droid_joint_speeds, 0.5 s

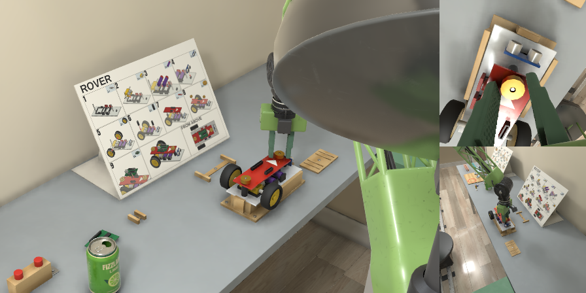R joints 8 42 96 0 43 -168, 889 -124 887, 0 0 -100, -34 -94 0, 32. Torso joints 570. Base. Camera -384 533 1794, 79 -31 -53, -34 -94 4

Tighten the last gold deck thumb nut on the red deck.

[0.00, 0.00, 0.00, 0.00, 0.00, 1.48, 1.00, 0.000, 0.000, 0.000, 0.000]
